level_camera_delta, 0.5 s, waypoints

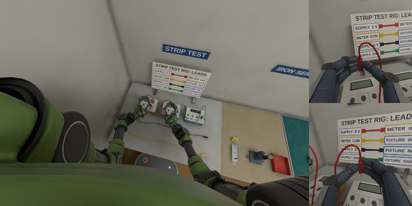R 115 853 426, 1 4 100, 100 -6 -1, 6, tips 0 -10 144, 12 13 146, -12 12 146. L -59 852 474, 37 5 93, 91 18 -38, 6, tips 0 12 144, 12 -14 144, -12 -10 146. Base. Camera 1033, 0 89 46, 100 0 0

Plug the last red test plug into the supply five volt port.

R500509500500500500494t500521489i500479490m500478489 L500508500500500500494t500482492i500515493m500522488 B500500500
